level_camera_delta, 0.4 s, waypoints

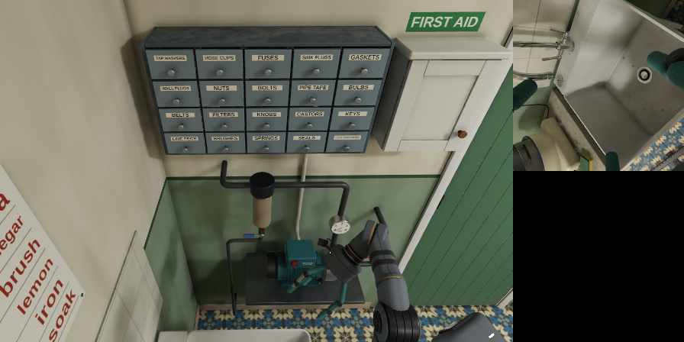R 147 933 506, -66 71 -26, 12 43 89, 128. Base. Camera 2146, 0 64 77, 100 0 0

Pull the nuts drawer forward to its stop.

R500407500500500500500
